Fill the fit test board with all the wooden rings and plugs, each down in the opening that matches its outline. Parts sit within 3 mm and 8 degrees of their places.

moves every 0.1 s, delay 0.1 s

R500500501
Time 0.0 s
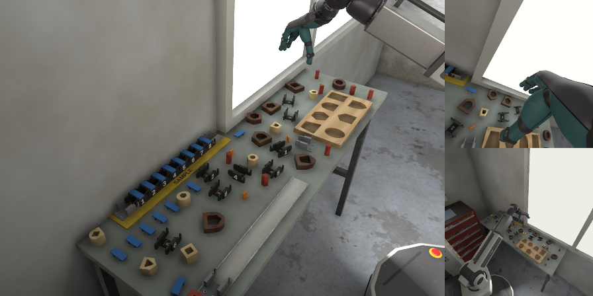C538 R556617511500600500441500580093t515490622i521603619m504605623r487605619l472601598e597576481

Rm500499500
Ri498500500m500485501r500493502l500498501
Ri496500500m500461494r500464501l501481507
Ri495500500m501442477r501442485l504457503
Rm502449466r503439464l509440482
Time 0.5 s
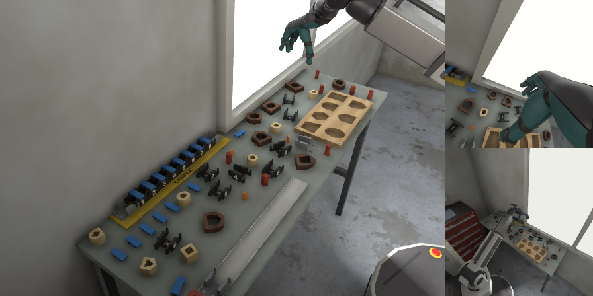C538 R556617511500600500441500580086t515490622i518603619m504578622r487583623l472590603e597576481

Rm502470470r504461462l509452467
Rr503484472l507474470
Rm501497493l503492484
Rm500499498l502498495
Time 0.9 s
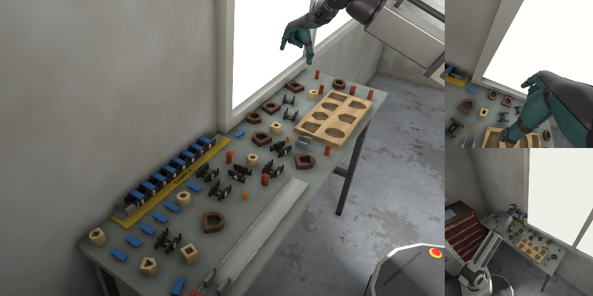C538 R556617511500600500441500580065t515490622i516603619m506537588r491532582l481533574e597576481

Rr500499498l501500498
Rr500499498
Rr500500498e500500501
Re500499500
R501501501r500500499e501499499
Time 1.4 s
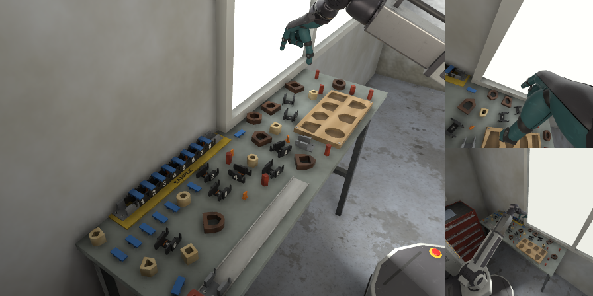C538 R556617511500600500441500580065t515490622i516603619m506536587r491531579l482533571e597576481

Re501500500
Re501499500
Re500499500
R500500502e500498500
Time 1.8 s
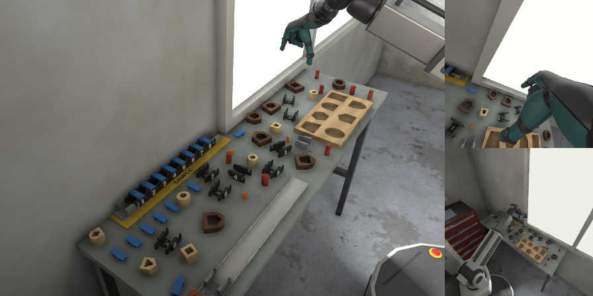C538 R556617511500600500441500580065t515490622i516603619m506536587r491532578l482533571e598575481

Re500497499
Re501497500
Re500497499
Re501497499
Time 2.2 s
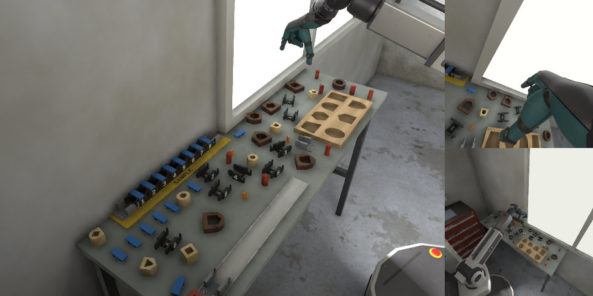C538 R556617511500600500441500580065t515490622i516603619m506536587r491532578l482533571e598574481

Re501497500
Re501497499
Re501497499
Re500497499
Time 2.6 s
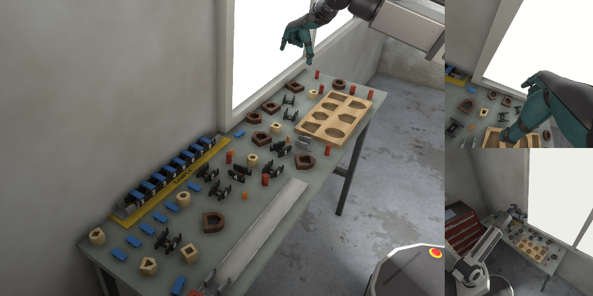C538 R556617511500600500441500580065t515490622i516603619m506536587r491532578l482533571e598573481

Re500497499
Re500497500
Re500496500
Re500496500
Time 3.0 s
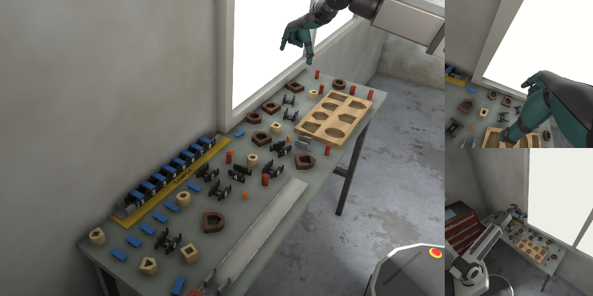C538 R556617511500600500441500580065t515490622i516603619m506536587r491532578l482533571e598571481

R500499501e500496500
Re500496500
Re500497500
Re501498500
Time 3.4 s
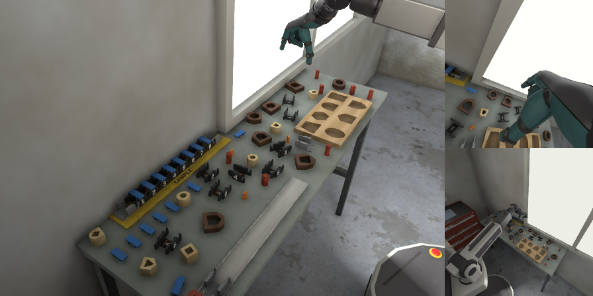C538 R556617511500600500441500580065t515490622i516603619m506536587r491532578l482533571e599570480

Re501498500
Re500498500
hold
R501499501
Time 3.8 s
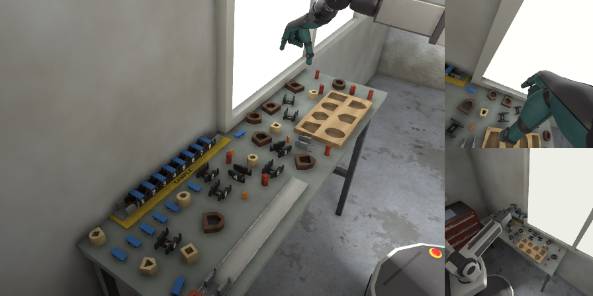C538 R556617511500600500441500580065t515490622i516603619m506536587r491532578l482533571e599569480

hold
hold
hold
hold
B504508500
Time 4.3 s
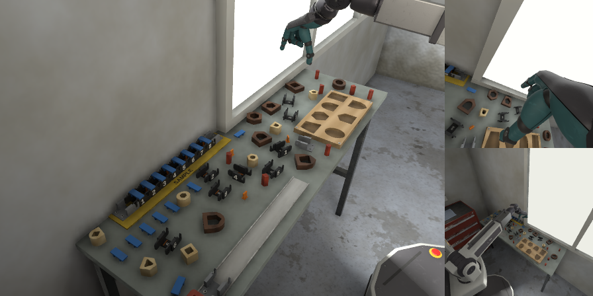C538 R556617511500600500441500580065t515490622i516603619m506536587r491532578l482533571e599569480

B511521500
B518533500
B521537500
B519534500
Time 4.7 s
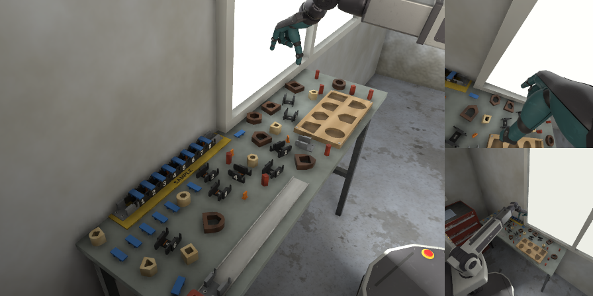C538 R546617510500600500441500580065t515490622i516603619m506536587r491532578l482533571e590569479

B512522500
hold
R505497502
hold
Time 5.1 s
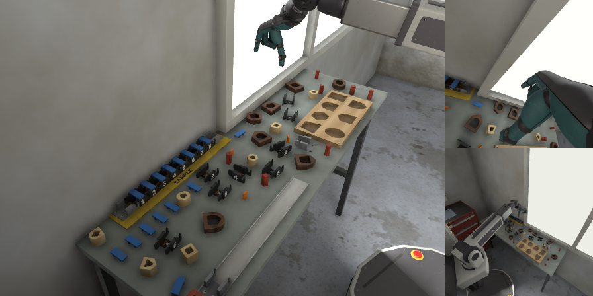C538 R537617509500600500441500580065t515490622i516603619m506536587r491532578l482533571e579569478

hold
hold
hold
hold
